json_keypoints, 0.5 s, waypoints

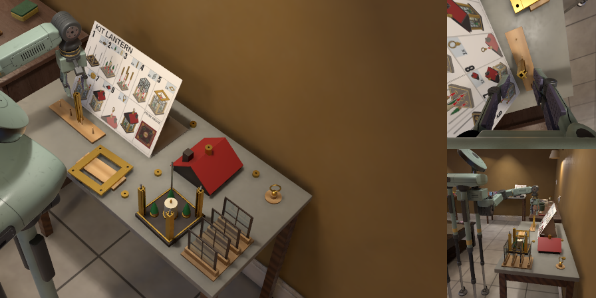R 668 260 171, 0 0 -100, -88 48 0, 44. Base. Camera -303 -812 1504, 59 30 -75, 54 -84 8
{"arm": {"points": [667.9, 260.1, 291.3, 696.0, 244.6, 171.2, 639.5, 275.4, 171.3]}, "base": [0.0, 0.0, 0.000]}

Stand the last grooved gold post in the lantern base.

{"arm": {"points": [666.0, 257.3, 243.2, 689.0, 245.0, 123.2, 642.9, 269.6, 123.2]}}
